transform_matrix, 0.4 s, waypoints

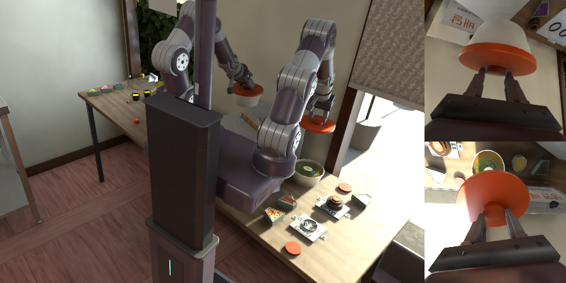R 545 -139 324, 37 4 -93, -11 99 0, 45. L 496 196 390, 76 2 -65, -2 100 0, 44. Base. Camera -704 -522 946, 68 51 -53, 62 -78 5
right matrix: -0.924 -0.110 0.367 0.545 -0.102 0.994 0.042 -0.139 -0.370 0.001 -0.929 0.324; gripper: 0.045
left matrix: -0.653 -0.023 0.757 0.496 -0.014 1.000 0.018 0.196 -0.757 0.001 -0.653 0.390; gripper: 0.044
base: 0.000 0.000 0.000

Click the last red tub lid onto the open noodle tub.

right matrix: -0.925 -0.101 0.367 0.543 -0.094 0.995 0.037 -0.145 -0.369 0.000 -0.930 0.315; gripper: 0.035
left matrix: -0.652 -0.022 0.758 0.496 -0.014 1.000 0.018 0.195 -0.758 0.001 -0.652 0.391; gripper: 0.034
